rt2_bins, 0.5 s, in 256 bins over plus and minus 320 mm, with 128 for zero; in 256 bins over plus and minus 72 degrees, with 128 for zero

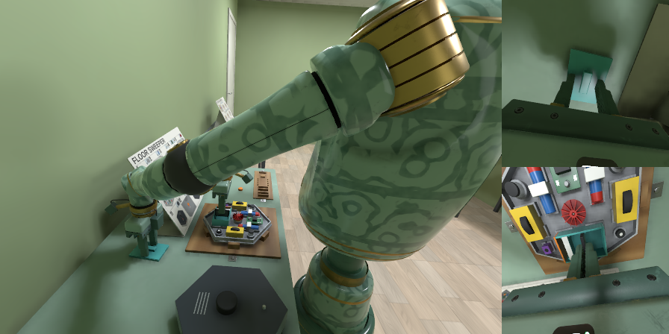R 401 -18 77, 1 -1 -100, -35 94 -1, 4. L 535 179 20, 0 0 -100, 24 -97 0, 36. Base. Camera 81 569 512, 33 -86 -38, -92 -38 6

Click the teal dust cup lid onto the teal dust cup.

0 128 128 121 128 128 128 255 128 128 128 128 128 128 172 128 128 128
